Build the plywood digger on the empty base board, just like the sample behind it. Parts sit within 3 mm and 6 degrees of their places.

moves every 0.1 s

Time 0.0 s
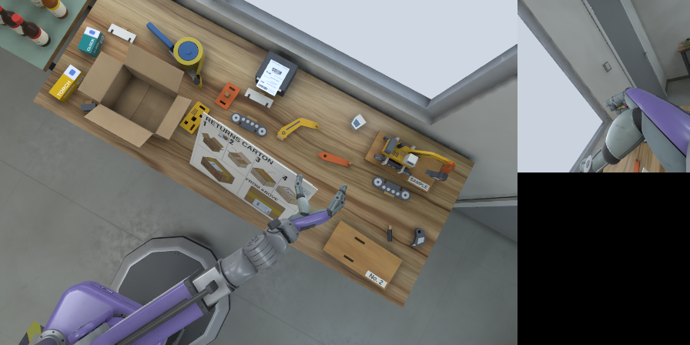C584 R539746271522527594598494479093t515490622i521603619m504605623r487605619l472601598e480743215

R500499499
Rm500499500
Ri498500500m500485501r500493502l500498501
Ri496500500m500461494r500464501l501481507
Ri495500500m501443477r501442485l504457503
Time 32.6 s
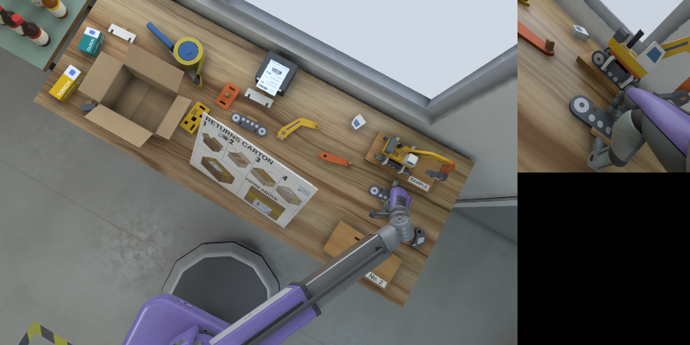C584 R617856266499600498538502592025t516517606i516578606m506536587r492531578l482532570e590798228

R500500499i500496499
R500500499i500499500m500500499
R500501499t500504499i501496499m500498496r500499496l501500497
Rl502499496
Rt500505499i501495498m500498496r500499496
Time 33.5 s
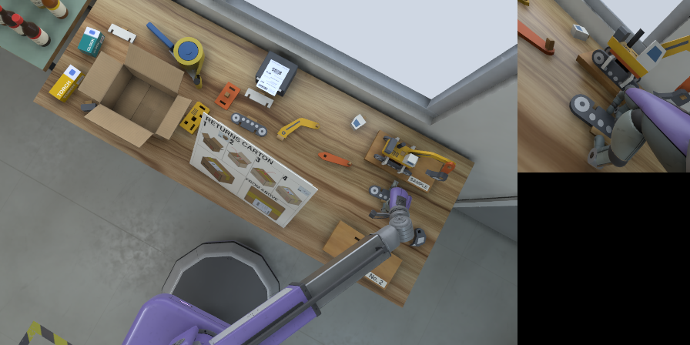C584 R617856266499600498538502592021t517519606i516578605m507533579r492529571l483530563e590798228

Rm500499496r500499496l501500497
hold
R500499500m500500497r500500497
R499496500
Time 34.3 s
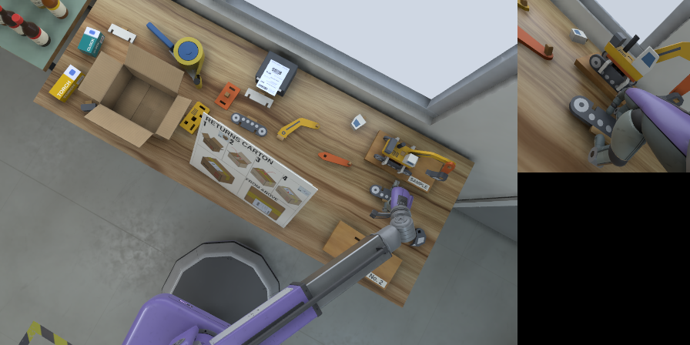C584 R617851266500600498538502592019t516521606i516576605m507533572r492529566l483531559e590795228

R497479494503499497500
R493476487507499494500i501495499r500501498
R488476476511499492500
R484478466512500491500
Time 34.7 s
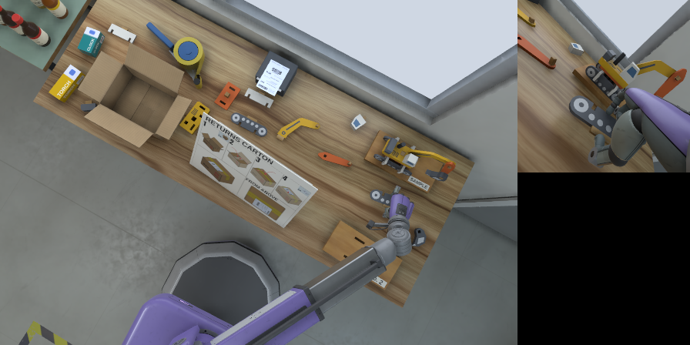C584 R614842260508599510536488592019t516521606i517576605m507533572r492529566l483531558e584789219

R480484458510502492500
R477489451506504494500
R477495450501506499500
R478502453496508505500
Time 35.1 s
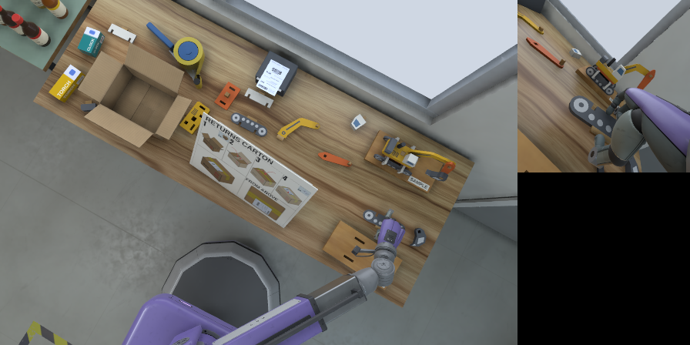C584 R606838241515598515541480589019t516521606i517576605m507533572r492529566l483531558e569788199

R481509460492508509500
R485514467489508510500
R490517476490507510500
R494518485492505508500
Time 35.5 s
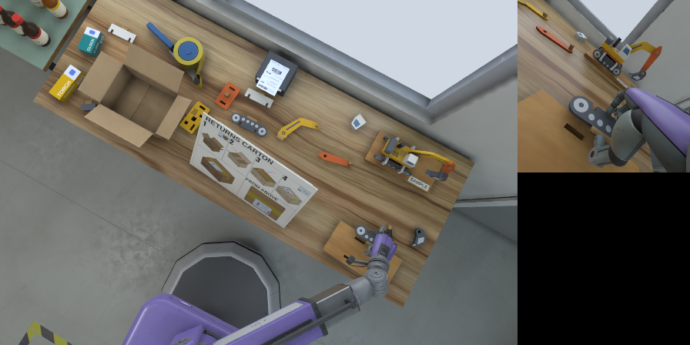C584 R599845228503600502552497585019t516521606i517576605m507533572r492529566l483531558e564787192

R498515493494503505500
R499509497
R499503499499501501500
R500500500500500501500
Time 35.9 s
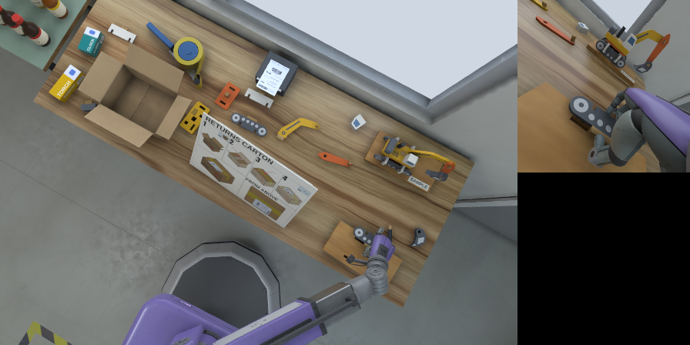C584 R599848226499600499554502584019t516521606i517576605m507533572r492529566l483531558e565790193

hold
hold
hold
hold
R499502499502500500500
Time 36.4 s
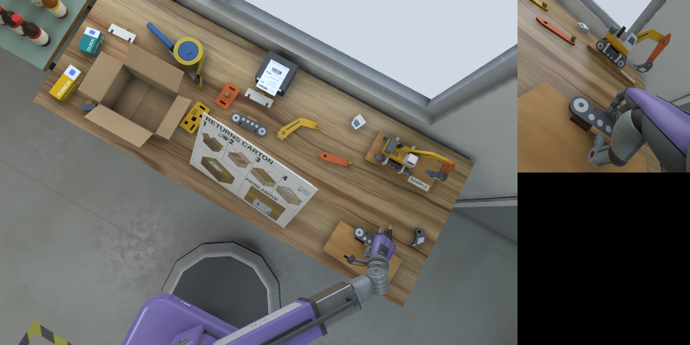C584 R599848226499600499554502584019t516521606i517576605m507533572r492529566l483531558e566790193

R499504499504501501500
R499505498505501502500
R499504498505501502500t500503499i500497499r500500499
Rt500501500i500499500l501500500
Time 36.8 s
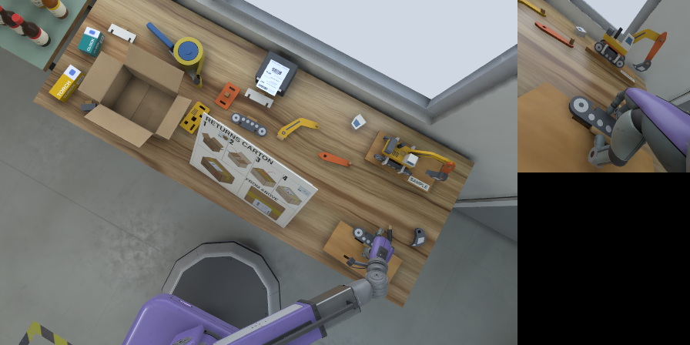C584 R599850226496600505555497584019t516521606i517576605m507533572r492529566l483531558e566792190

Rt500499500i500501500r499500500l500500499
Rr499500500l499500500
Rt500499501i500502500r500500499l500500501
Rt499495501i499504502m500501506r500500504l500500505
Rt499491505i499507507m500502510r500500506l501500508
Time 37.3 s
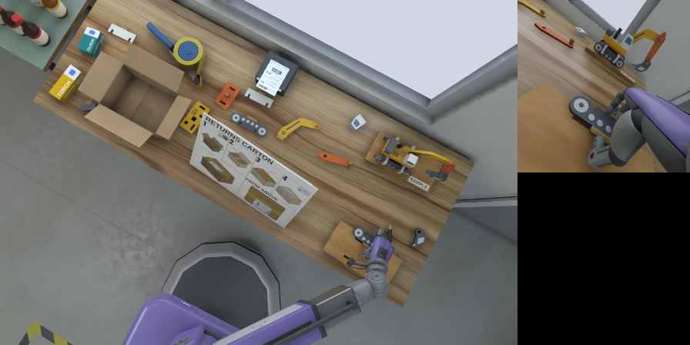C584 R599850226496600506555497584024t516517607i516579606m507534576r492529568l482531561e566793190

Rt499492505i499506507m500502511r500500506l500501506
Rm500502507r500500505l500501503
Rm500501505r500501503l500501502
R500500500t500497502m500501503r500501503l500501503
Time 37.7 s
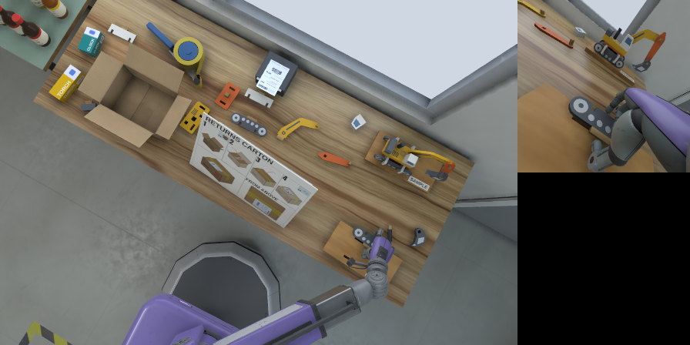C584 R599850226496600505555497584032t515513611i515584613m507536585r492530574l482532566e566792190

R500495499r499502504l500501505
R499489499t499496502
R499485500l500500502
R500484500t500500499l500500501
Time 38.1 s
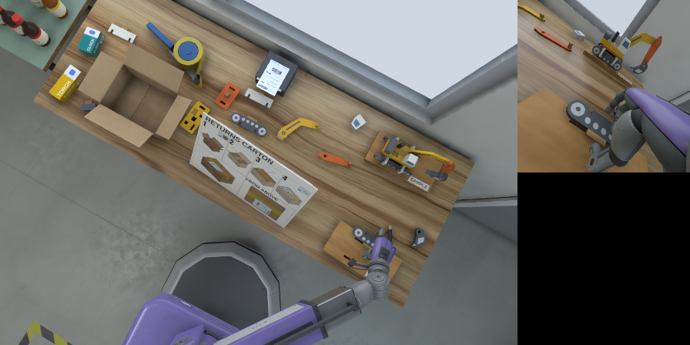C584 R599845226497600505555497584036t515509613i515584613m507536586r491532578l482532570e566789190

R500489500t500501499
Rl501500501
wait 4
R500500500
hold
hold
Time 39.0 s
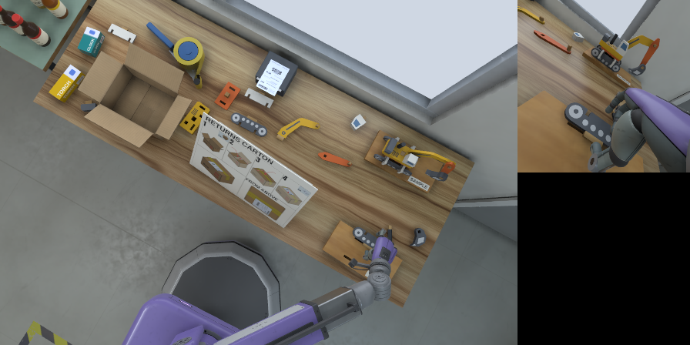C584 R599844226496600506555497584035t515511612i515584613m507536586r491532579l482532570e566787190

hold
Rt500500501i500501501m500500501
Rt501496504i501506505m499506511
Rt503489508i504513507m498525529
Rt501484509i506513506m499548534
Rt499485505i506512501m501553523
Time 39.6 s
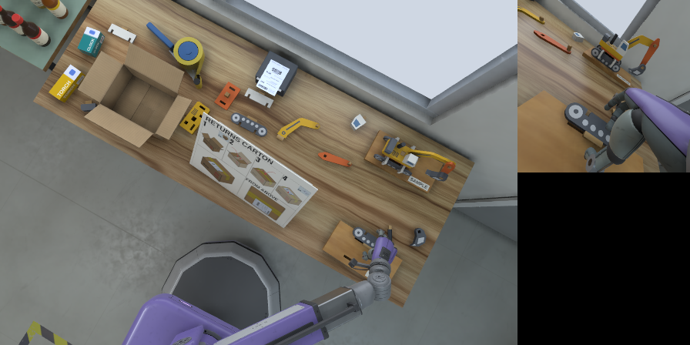C584 R599844226496600506555497584063t517500620i519597620m504560615r491532579l482532570e566787190

Rt499490502i505506499m502539508
Ri503504499m501524500
Rt499498500m500513499
hold
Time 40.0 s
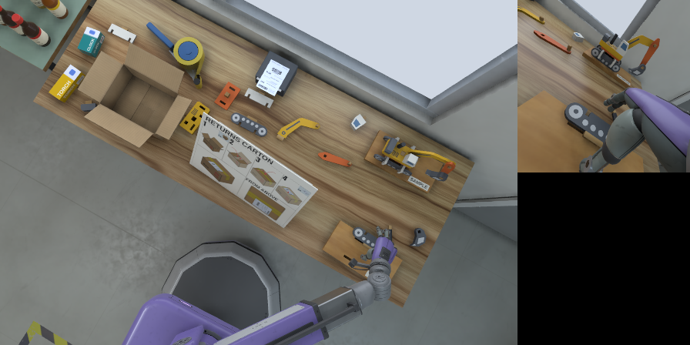C584 R599844226496600506555497584093t516490622i524604619m506603623r491532579l482532570e566787190

R500498501500499501500t499504500i500497501m500494500
R501497502498498502500t500508500i500493502m500488500
R502495503496497503500t500510500i500491503m500488500
R502495503494497504500t500511500i500492502m500489500
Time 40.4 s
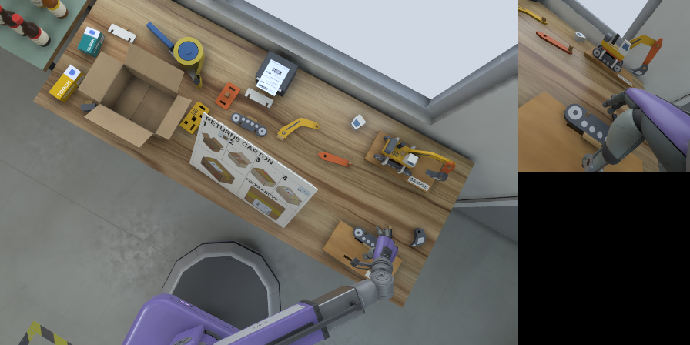C584 R599843227494600503553501585083t515498622i524598621m506594623r491532579l482532570e568786191

R502494504492497506500t500511500i500493502m500490500
R504494505490497507500t500511500i500492501m500489500
R504494506489496508500t500510500i500490501m500489500
R504494507488497508500t500507500i500489500m500489500
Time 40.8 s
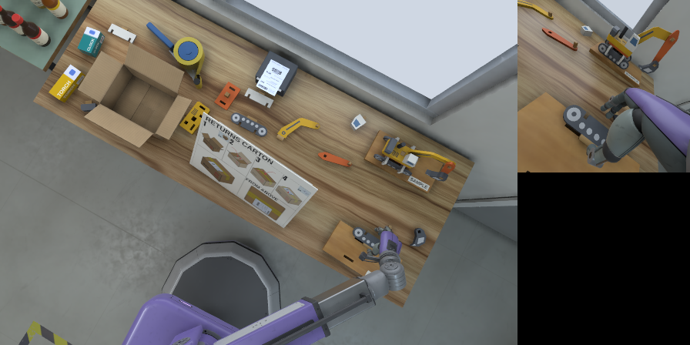C584 R600841228485598489548517586058t515511622i524587623m506580623r491532579l482532570e575781199

R504495506487498508500t500505500i500489500m500489500
R504496506486498508500t500505500i500489500m500495500
R504496506485498508500t500506500i500489500m500495500
R504498506485499507500t500507500i500495500
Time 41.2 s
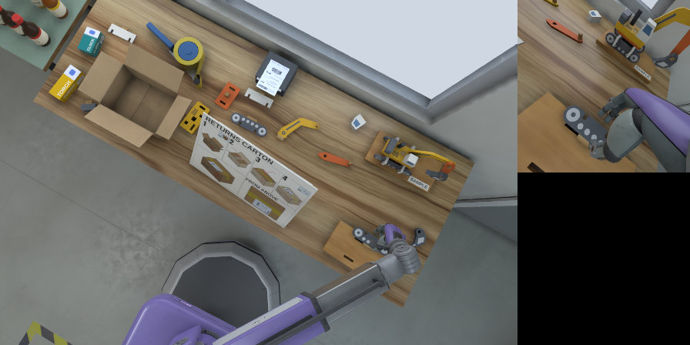C584 R602839230474592469542539582039t515518622i524573623m506571623r491532579l482532570e584778210

R503499506485500507500t500508500i500496500
R503499505485501507500t500498500m500498500
R503500505485501506500t500506498i499493499m500495498r500499498l501500499
R502501504485502505500t500502500i500499500m501500500r500500499l500500501
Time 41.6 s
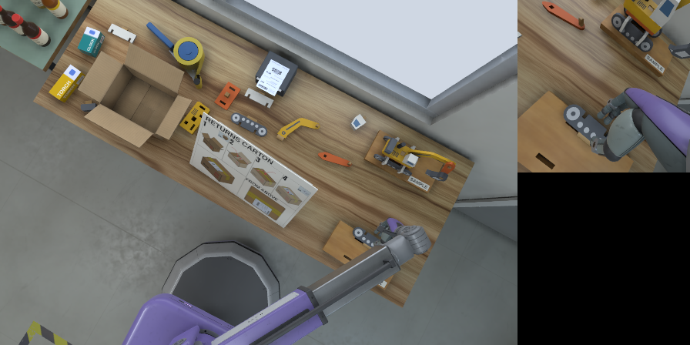C584 R603839232466580451538560571030t515522622i524568623m506567622r491532578l482532570e591778223

R502502503487502505500t500502500m501500500l500500501
R501503503489502504500t501509498i500497499m500497499r500499498l501500499
R501504502491501503500t500501500i500501500m500501500r501500500l500500501
R500505501493501502500t500503499i500499500m499500500r500500499l500500501
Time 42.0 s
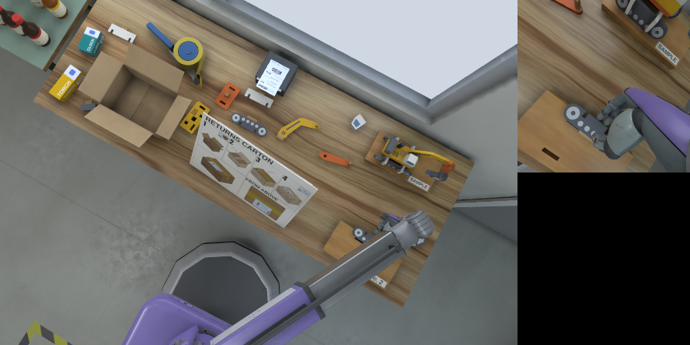C584 R603840233460568439536573558021t516529621i524566622m506565622r491531578l482532569e595781232

R500506500495501501500t499498501i500502501m500503501r500500501
R499507500497500501500
R499507499
R499507499r500500499
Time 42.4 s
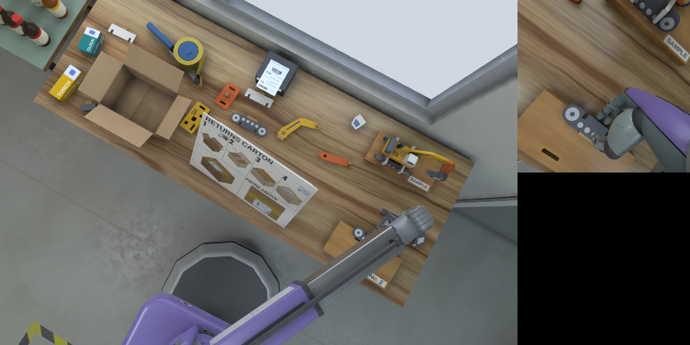C584 R603843233459565436535576554025t515527622i524568623m506568623r491531579l481532571e596784235

R500509499r500500499
R500510499
R499510499
R499508499
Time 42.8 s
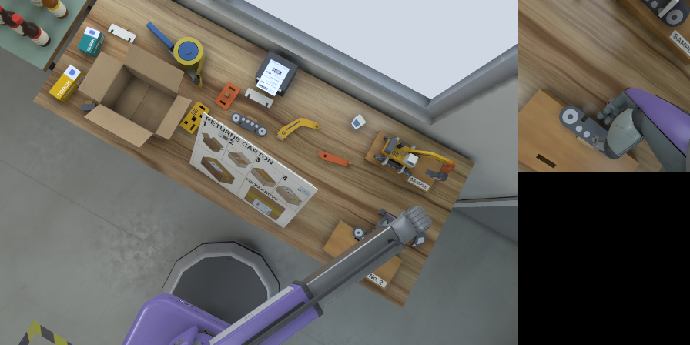C584 R603847232459565436535576555026t515527622i524568623m506568623r491531578l481532571e596788234

R498506498
R496502494
R494500491
R493499490
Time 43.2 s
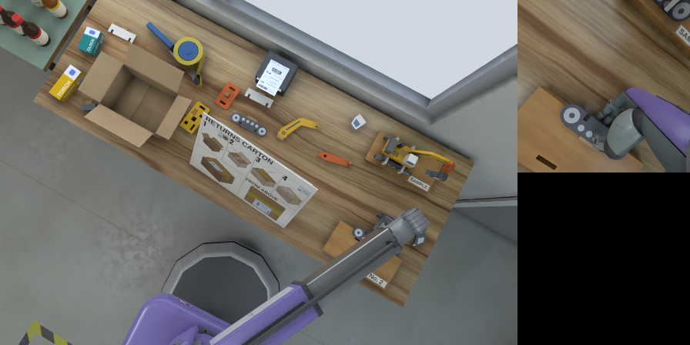C584 R602849231459565436535576555026t515527622i524568623m506568623r491531578l481532571e595789233

R495497493
R497494496
R498492498t500502500i500498500
R498492497t501506498i500495499m500497499r500499498l501500498
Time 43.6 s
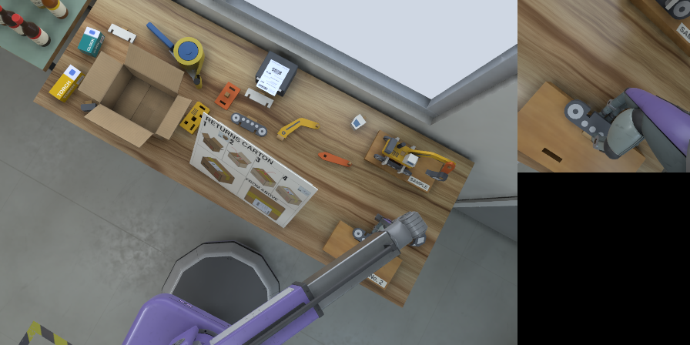C584 R601847229459565436535576555025t515528622i524568623m506568623r491531578l481532571e594788231

R498492497t501512497i499493499m500494499r500499496l502499497
R498493497t502517495i499490498m499491498r500499496l502499496
R498493497t501515494i499491498m499492497r500499496l502499496
R498493497t501513495i499491498m500492497r500499496l502500496
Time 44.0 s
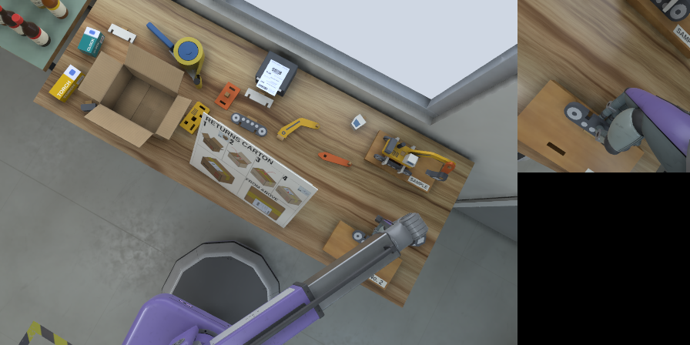C584 R600844227459565436535576555004t516541618i523559622m506560621r492530575l483531566e593785230

R497493496r500499496l501500496
R497494496i499492498r500499496l501499496
R498495497t501510496m500495499r500499496l501499496
Rt501507498i499495499m499497500r500499496
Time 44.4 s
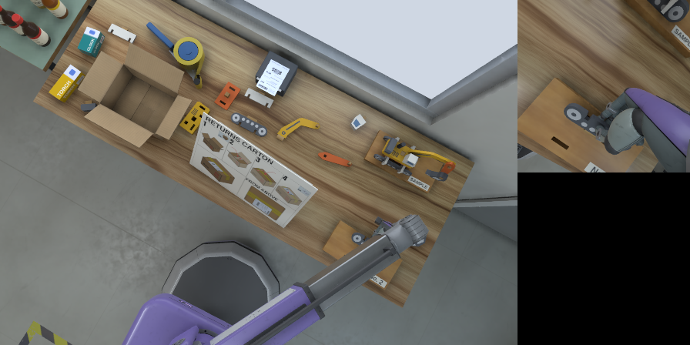C584 R599842226459565436535576555004t516540619i523558622m507559621r492529570l484530561e592783228

Rt500503499i500497499m499498500r500499496
Rt500501500i500498499m500499500r500499496l500501499
Rt500500501i500499500m500501500r500500497
Rt500501500r500501499l500501502
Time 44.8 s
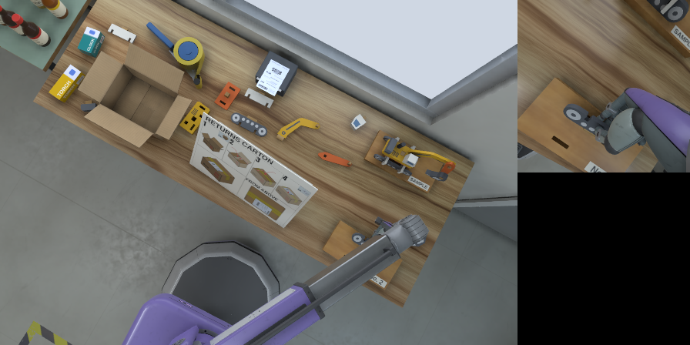C584 R599842226459565436535576555006t516538620i524558622m506560622r492528567l483530558e592783228

Rt501503499m500499500
Rt501505499m500497500r500501499
hold
Ri500498500
